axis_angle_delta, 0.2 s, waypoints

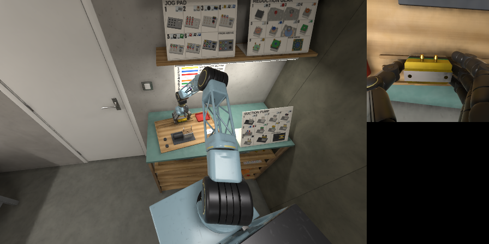R 829 -214 922, 0 2 -100, 17 99 2, 100, tips 0 -65 176, 30 57 178, 0 57 178, -30 57 178. Camera 11 169 1915, 59 -29 -75, -44 -90 0

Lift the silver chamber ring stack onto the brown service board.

position: -0.4 0.1 3.8; rotation: 0.78 0.43 0.45 0.1; gripper: 9.6; thumb: 0.0 0.4 0.0; index: 0.0 0.0 0.0; middle: 0.0 0.0 0.0; ring: 0.0 0.0 0.0
